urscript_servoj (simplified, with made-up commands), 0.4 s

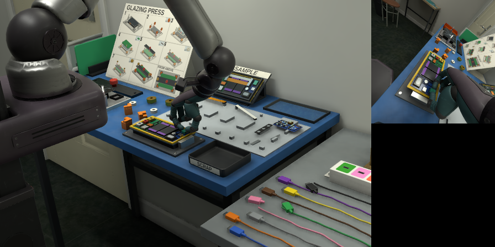R joints -11 62 -27 104 -108 -63 21, 422 29 25, -8 -2 -100, -7 100 -2, 2, tips 17 34 106, 19 57 108, 7 44 64, -10 42 56, -22 41 51. Torso joints 762. Base. Camera -308 -952 617, 54 73 -42, 78 -63 -8
servoj([-0.1903, 1.0765, -0.4689, 1.8140, -1.8864, -1.1060, 0.3685])
rq_move(251)
set_thumb([0.017, 0.034, 0.106])
set_index([0.019, 0.057, 0.108])
set_middle([0.007, 0.044, 0.064])
set_ring([-0.010, 0.042, 0.056])
set_little([-0.022, 0.041, 0.051])
set_torso([0.762])
set_base([0.000, 0.000, 0.0000])

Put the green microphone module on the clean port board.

servoj([-0.1858, 1.0835, -0.4668, 1.8113, -1.8784, -1.1026, 0.3708])
rq_move(255)
set_thumb([0.018, 0.041, 0.103])
set_index([0.020, 0.052, 0.105])
set_little([-0.021, 0.040, 0.052])
